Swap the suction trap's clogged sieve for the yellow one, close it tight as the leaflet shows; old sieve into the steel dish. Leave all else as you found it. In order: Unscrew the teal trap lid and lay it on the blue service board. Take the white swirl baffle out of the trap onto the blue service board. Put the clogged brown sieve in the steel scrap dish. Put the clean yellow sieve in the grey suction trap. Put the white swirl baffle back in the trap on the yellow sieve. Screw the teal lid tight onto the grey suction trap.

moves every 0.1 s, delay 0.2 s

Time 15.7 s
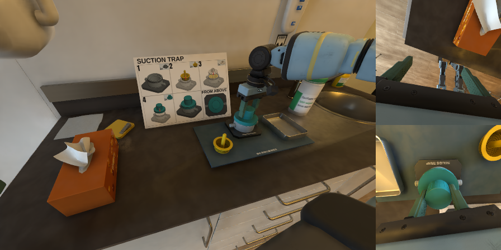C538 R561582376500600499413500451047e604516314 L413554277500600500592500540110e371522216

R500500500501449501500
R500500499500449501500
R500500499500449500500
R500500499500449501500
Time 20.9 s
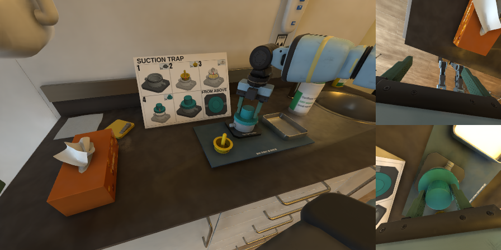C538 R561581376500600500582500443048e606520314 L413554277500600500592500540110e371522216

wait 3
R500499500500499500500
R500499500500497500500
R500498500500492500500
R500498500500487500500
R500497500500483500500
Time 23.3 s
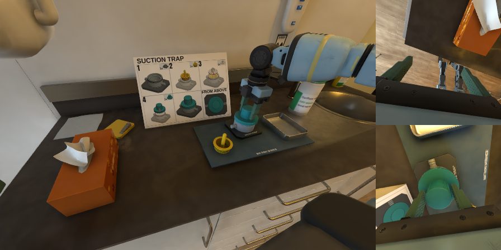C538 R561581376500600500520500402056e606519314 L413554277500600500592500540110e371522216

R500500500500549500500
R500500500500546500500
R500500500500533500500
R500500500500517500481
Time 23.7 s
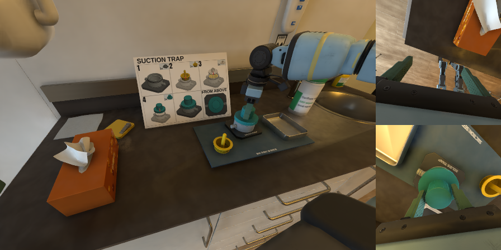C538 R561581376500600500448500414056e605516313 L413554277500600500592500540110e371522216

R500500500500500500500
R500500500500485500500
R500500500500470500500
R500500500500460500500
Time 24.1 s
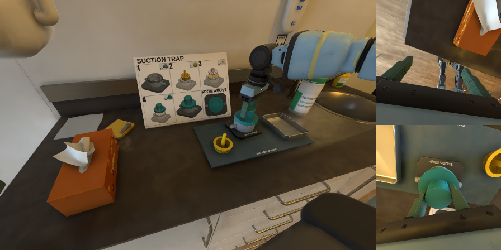C538 R561581376500600500426500433048e604515313 L413554277500600500592500540110e371522216

R500500500500456500500
R500500500500455500500
R500500500500455500500
R500500500500455500500
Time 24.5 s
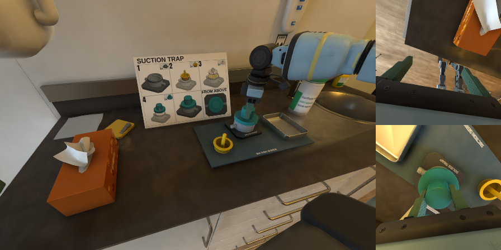C538 R561581376500600500471500404047e605517313 L413554277500600500592500540110e371522216

R501499500500455500500
R501499500500455500500
R500500500500456500500e502506501
R500500500501458500500
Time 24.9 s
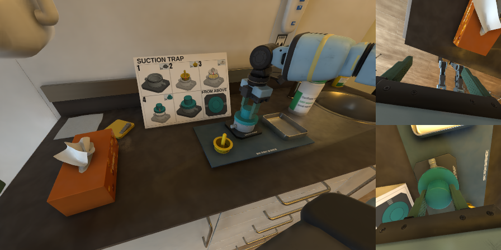C538 R561581375500600500539500408047e606519314 L413554277500600500592500540110e371522216

R501499500500466500500
R500497500500476500500
R500497500500483500500
R500498500501487500500
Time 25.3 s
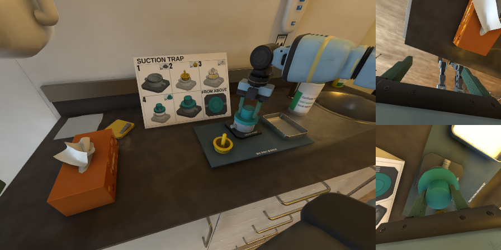C538 R561581375500600500584500446047e607521314 L413554277500600500592500540110e371522216

R500499500500492500500
R500499500
hold
hold
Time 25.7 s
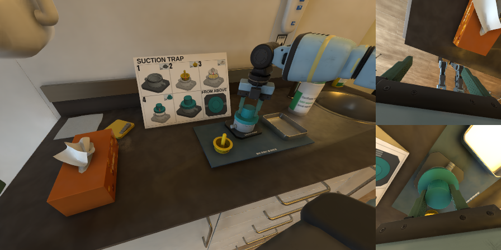C538 R561580375500600500594500465047e607521314 L413554277500600500592500540110e371522216

R500491500
R500482500
R499478500
R500478497
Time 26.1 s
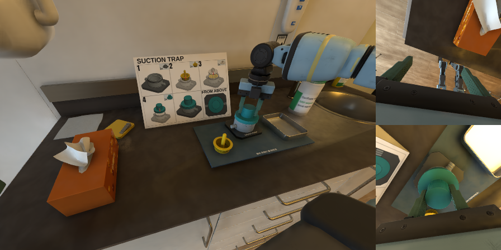C538 R561577375500600500594500465047e606519314 L413554277500600500592500540110e371522216

R503481482
R505485466
R507493456
R507502452e532513478
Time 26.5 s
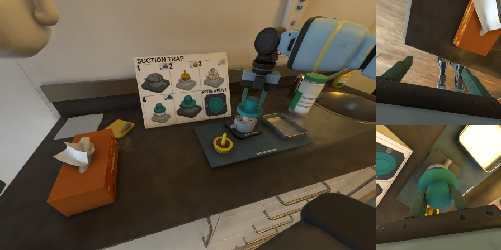C538 R562569370500600500594500465047e612517309 L413554277500600500592500540110e371522216

R506513456e529520481
R505523465
R504534479500500499500
R502540490
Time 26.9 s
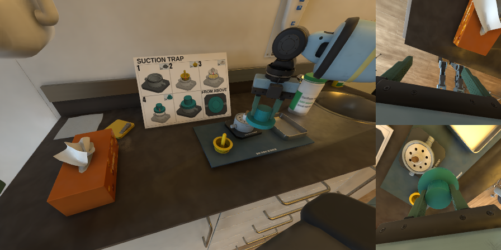C538 R564570353499600500594501465047e622522303 L413554277500600500592500540110e371522216

R500538496
R500533498
R500526499
R500518500
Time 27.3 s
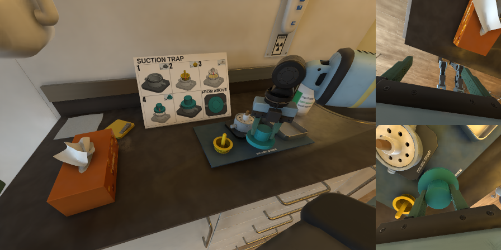C538 R565586347500600500594500465047e626528300 L413554277500600500592500540110e371522216

R500510500
R500505500500500500517
hold
hold
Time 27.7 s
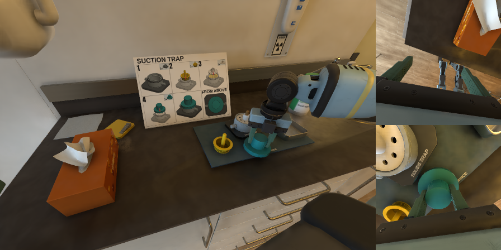C538 R565594347500600500594500465047e626530301 L413554277500600500592500540110e371522216

hold
hold
hold
R500484500
R500468501
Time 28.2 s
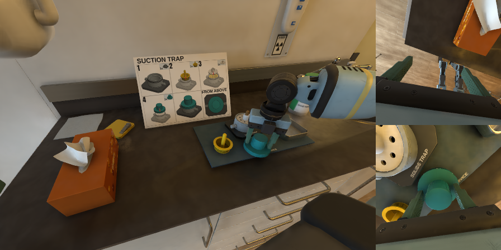C538 R565595347500600500594500465064e626531301 L413554277500600500592500540110e371522216

R499460507
R498461516499500500490e490487507
R495470530e481483514
R494482540500500500482e474482519
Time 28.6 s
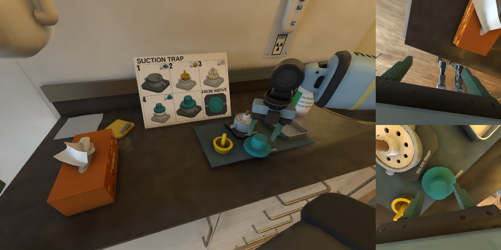C538 R565584348500600500594500465064e625527300 L413554277500600500592500540110e371522216

R493491544
R493497543500500500496
R495500536
R497501526
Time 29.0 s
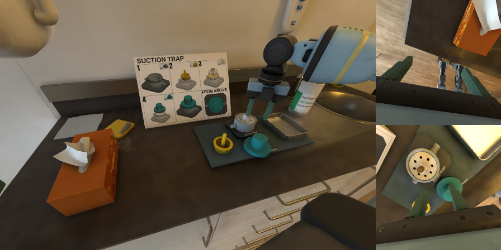C538 R563574364500600500594500465046e615520308 L413554277500600500592500540110e371522216

R498501514
hold
hold
hold
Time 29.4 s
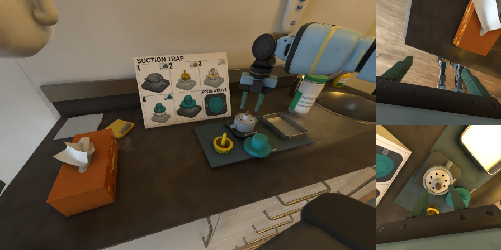C538 R561574375500600499594499465042e606518314 L413554277500600500592500540110e371522216

R501513500
R501525500
R501527500
R500522500
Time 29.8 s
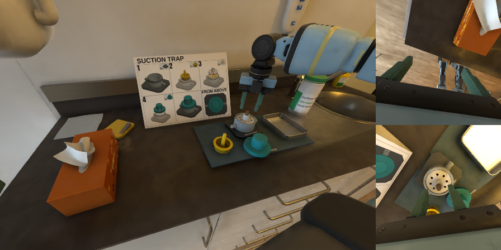C538 R561576376500600500594500465042e606519314 L413554277500600500592500540110e371522216

R500513500
R500504500
hold
R500500500500500500471
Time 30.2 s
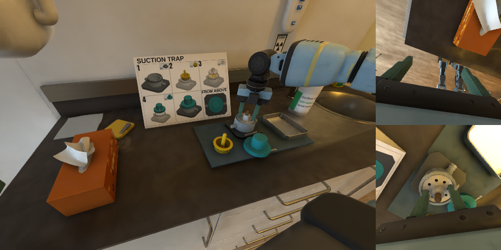C538 R561585375500600500594500465042e607522314 L413554277500600500592500540110e371522216

hold
hold
hold
hold
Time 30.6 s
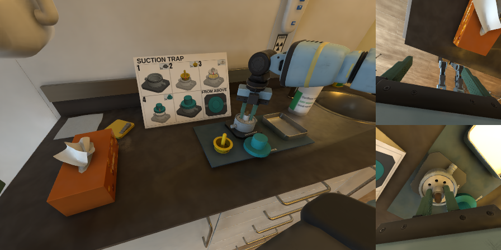C538 R561585375500600500594500465023e607522314 L413554277500600500592500540110e371522216

hold
R500489500500500500490
R500478500
R499472499
R497473499
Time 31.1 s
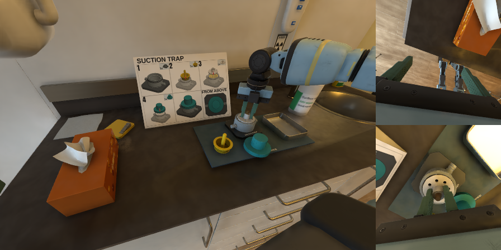C538 R561582375500600500594500465023e607521314 L413554277500600500592500540110e371522216

R483478498
R466485497
R454494496500500500500
R451503496
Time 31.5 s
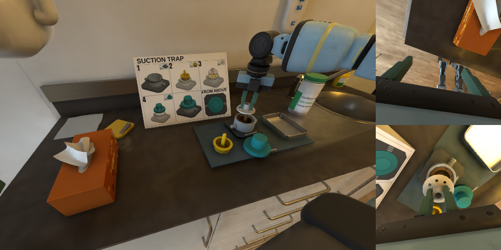C538 R556572375500600500594500465023e604517314 L413554277500600500592500540110e371522216

R456515496e475503512
R465525497
R479535498
R490539499
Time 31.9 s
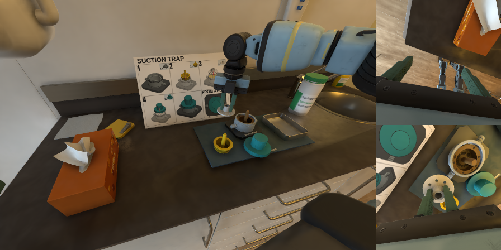C538 R535577373501600500594499465023e590516320 L413554277500600500592500540110e371522216

R496538499
R499533500
R500525500
R500518500
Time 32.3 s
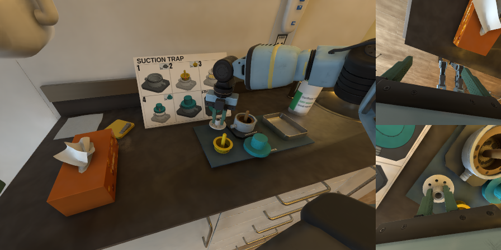C538 R532593373500600500594500465023e588522323 L413554277500600500592500540110e371522216

R500510500
R500504500500500500519
hold
R500502501
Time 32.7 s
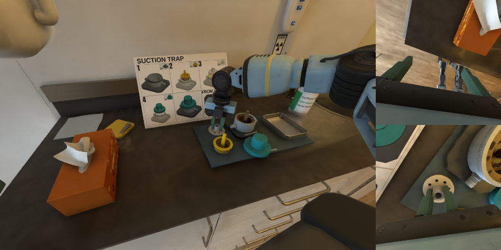C538 R532597373500600500594500465023e588524324 L413554277500600500592500540110e371522216

hold
hold
hold
hold
R500491500
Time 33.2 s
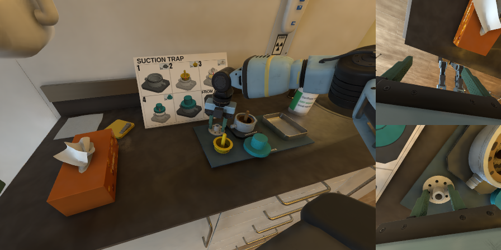C538 R532598373500600500594500465042e588524324 L413554277500600500592500540110e371522216

R500480500
R503470500
R507464500
R514460501
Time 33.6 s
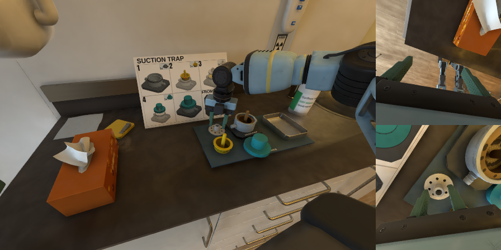C538 R533592373500600500594500465042e588522323 L413554277500600500592500540110e371522216

R522463502500500500496
R532473503
R540484503500500500496
R541493504
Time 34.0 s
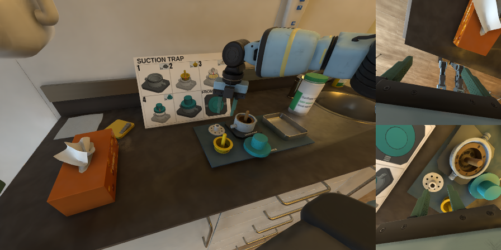C538 R542575374500600500594500465038e595516318 L413554277500600500592500540110e371522216

R538499504
R531500503
R523500502
R512500501
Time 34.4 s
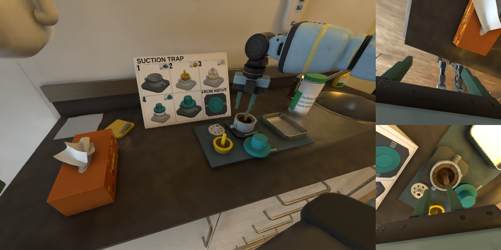C538 R557574375499600500594501465035e603517315 L413554277500600500592500540110e371522216

hold
hold
hold
hold
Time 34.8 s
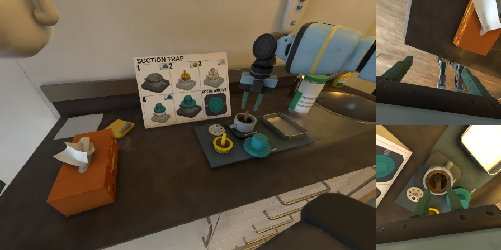C538 R561574375500600500594500465035e606518313 L413554277500600500592500540110e371522216

R500511500
R500521500
R500524501
R500519501
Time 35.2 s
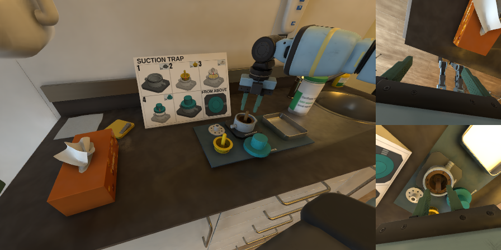C538 R561577375500600500594500465035e606519313 L413554277500600500592500540110e371522216

R500511500
hold
hold
R500500500500500500471
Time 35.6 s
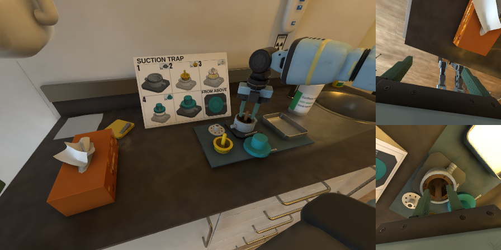C538 R561584375500600500594500465035e607521314 L413554277500600500592500540110e371522216

hold
hold
hold
hold
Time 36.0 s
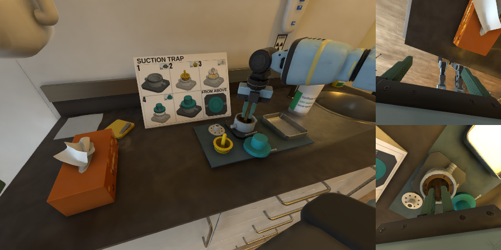C538 R561584375500600500594500465012e607521314 L413554277500600500592500540110e371522216

hold
R499484500500500500494
R502470500
R517472499e509497493
R533483499
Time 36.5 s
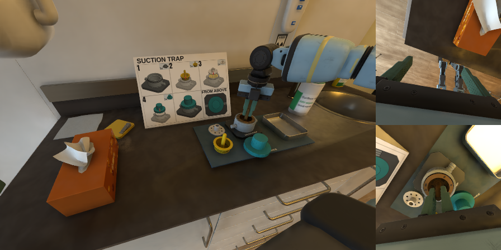C538 R561579375500600500594500465012e606520314 L413554277500600500592500540110e371522216

R544492500
R548499500
R548504500
R548506500
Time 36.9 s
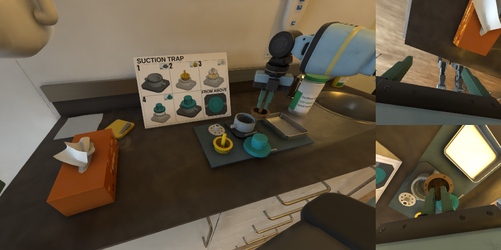C538 R579573375499600500594501465012e615522308 L413554277500600500592500540110e371522216

R545509499
R541511499
R532509500
R523507500
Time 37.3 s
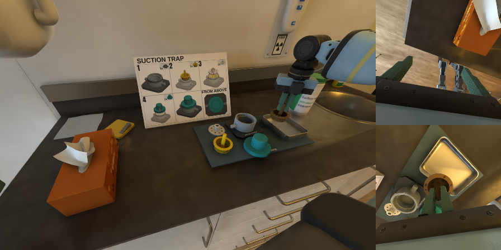C538 R596576375499600500594501465012e621525304 L413554277500600500592500540110e371522216

R512504500
hold
hold
hold
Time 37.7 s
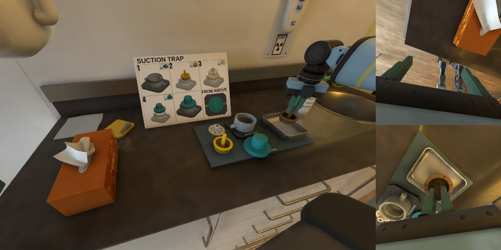C538 R604579375500600500594500465012e625528301 L413554277500600500592500540110e371522216

R500511500
R501522500
R501523500
R500517500
R499510500
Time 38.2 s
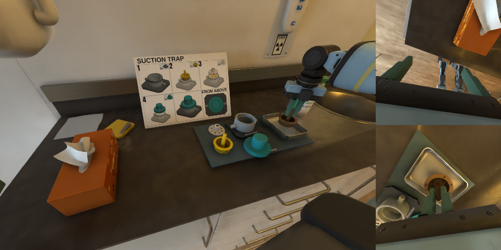C538 R605583375500600500594500465012e625529301 L413554277500600500592500540110e371522216

R500505500500500500522
hold
hold
hold
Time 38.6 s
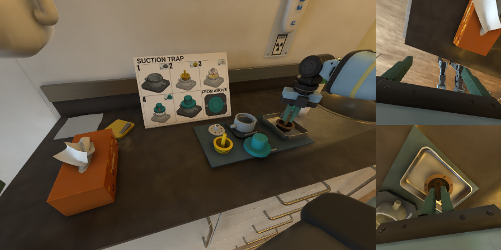C538 R605588375500600500594500465017e625531302 L413554277500600500592500540110e371522216

hold
hold
R500485500
R497473499
R483474494
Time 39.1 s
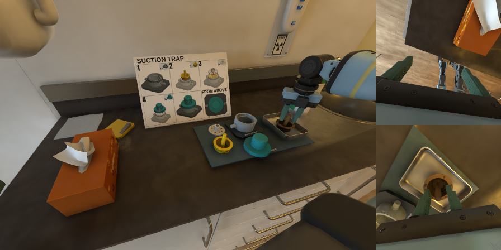C538 R605588375500600500594500465034e625531302 L413554277500600500592500540110e371522216

R468484487
R459493484e500498499
R455499482e498499502
R454501482e495496504
